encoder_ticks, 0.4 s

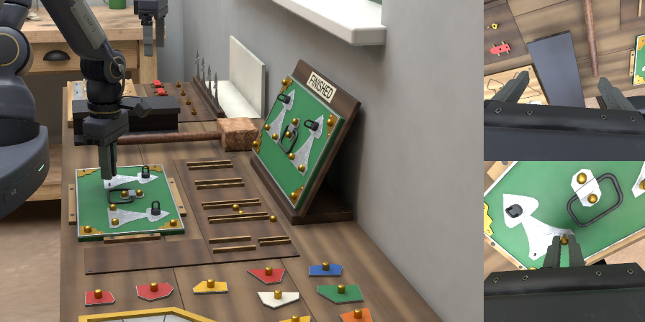R joints -49 52 -4 110 -19 35 75, 316 77 38, 0 0 -100, -20 -98 0, 12. L joints 17 2 -15 100 -18 68 -27, 330 451 228, 0 0 -100, 0 -100 0, 110. Torso joints 504. Base. Camera 775 -1411 590, -12 94 -32, 99 13 1
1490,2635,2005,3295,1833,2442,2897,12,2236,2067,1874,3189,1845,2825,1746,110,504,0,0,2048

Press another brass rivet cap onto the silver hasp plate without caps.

1491,2662,1997,3295,1829,2414,2900,0,2236,2067,1875,3189,1845,2825,1746,110,504,0,0,2048
